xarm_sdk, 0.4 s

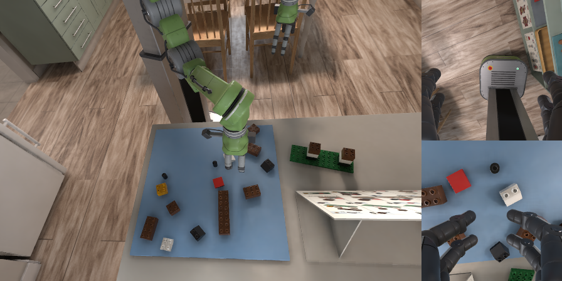R 383 -431 942, 0 0 -100, -28 96 0, 39, tips 18 -28 146, 18 28 147, -18 28 146, -18 -28 146. L 371 118 987, 0 0 -100, 0 -100 0, 126, tips 18 74 147, 18 -74 147, -18 -74 147, -18 74 147. Base. Camera 526 -744 1565, -33 46 -83, 90 42 -13
right.set_servo_cartesian([382.7, -431.5, 942.1, 180.0, 0.0, -164.0])
right.set_gripper_position(264)
right.move_thumb(18.4, -27.6, 146.5)
right.move_index(18.4, 27.5, 146.8)
right.move_middle(-18.4, 27.9, 146.1)
right.move_ring(-18.4, -28.0, 146.3)
left.set_servo_cartesian([371.3, 117.9, 986.8, -180.0, 0.2, 0.0])
left.set_gripper_position(850)
left.move_thumb(18.4, 74.0, 146.6)
left.move_index(18.4, -74.1, 146.5)
left.move_middle(-18.4, -74.1, 146.5)
left.move_ring(-18.4, 74.1, 146.5)
base.move(0.0, 0.0, 0.0)

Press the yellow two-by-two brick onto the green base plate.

right.set_servo_cartesian([348.5, -459.6, 953.3, 179.9, 0.0, -160.2])
right.set_gripper_position(263)
right.move_thumb(18.4, -27.5, 146.8)
right.move_index(18.4, 28.2, 146.8)
right.move_middle(-18.4, 27.8, 146.1)
right.move_ring(-18.4, -27.8, 146.3)
left.set_servo_cartesian([369.7, 117.7, 987.3, -180.0, 0.1, 0.0])
base.move(0.1, 0.0, 0.0)
